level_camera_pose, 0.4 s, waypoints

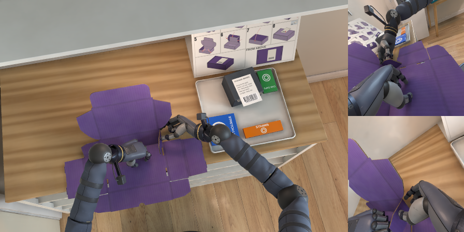R -34 1262 366, -89 31 -33, -17 43 88, 19, tips 15 23 124, 15 70 126, 6 44 74, -10 40 66, -22 39 59. L -114 1298 263, 8 99 -13, -86 0 -51, 14, tips 14 -27 123, 15 -68 125, 7 -43 72, -10 -41 63, -22 -40 58. Base. Camera 2115, 1 95 32, 100 -1 0
R492815342411531467483543588019t500500500i500500500m500500500r500500500l500500500 L471824316508599487414500449014t500500500i500500500m500500500r500500500l500500500 B500500500

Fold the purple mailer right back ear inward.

R491816342410531468483544588019t501499500 L472827315509598485414500449016t501502501
